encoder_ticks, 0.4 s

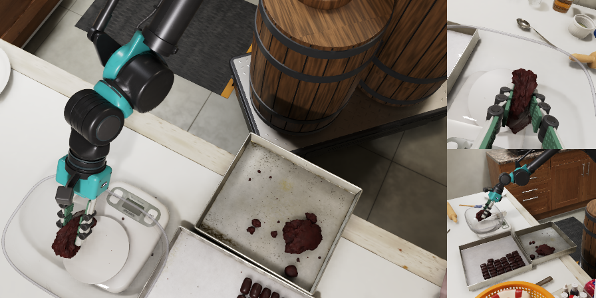R joints -32 44 123 12 50 161, 954 479 853, 46 48 -75, 72 -69 0, 26. Camera 726 726 1713, -11 -35 -93, -96 29 0
1683,2549,3446,2189,2617,3884,26

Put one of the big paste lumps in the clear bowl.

1681,2585,3477,2182,2621,3887,54
